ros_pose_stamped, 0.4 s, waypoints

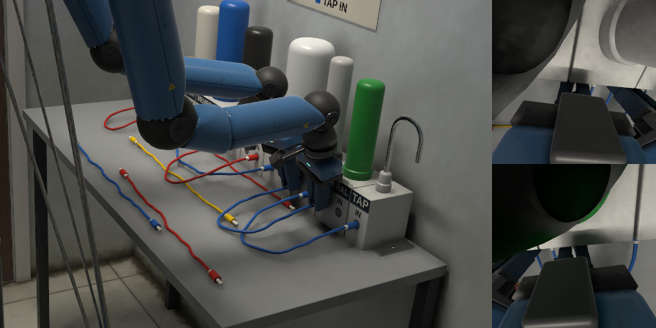R 539 -173 54, 25 16 -95, -1 -99 -17, 12. L 540 -75 53, 25 -17 -95, 0 -99 17, 13. Base. Camera -354 -1219 684, 52 77 -38, 84 -53 9
right_pose: {position: {x: 0.5393, y: -0.1726, z: 0.0538}, orientation: {x: -0.988, y: 0.015, z: -0.127, w: 0.083}}
right_gripper: {position: 0.0124}
left_pose: {position: {x: 0.5404, y: -0.0749, z: 0.0526}, orientation: {x: 0.988, y: 0.009, z: 0.128, w: 0.086}}
left_gripper: {position: 0.0125}
base: {forward: 0.0000, left: 0.0000, turn_left: 0.000}

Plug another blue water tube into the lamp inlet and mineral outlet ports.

right_pose: {position: {x: 0.5385, y: -0.1723, z: 0.0544}, orientation: {x: -0.988, y: 0.015, z: -0.129, w: 0.083}}
right_gripper: {position: 0.0224}
left_pose: {position: {x: 0.5389, y: -0.0751, z: 0.0521}, orientation: {x: 0.988, y: 0.009, z: 0.129, w: 0.085}}
left_gripper: {position: 0.0275}
base: {forward: -0.0005, left: 0.0001, turn_left: 0.000}
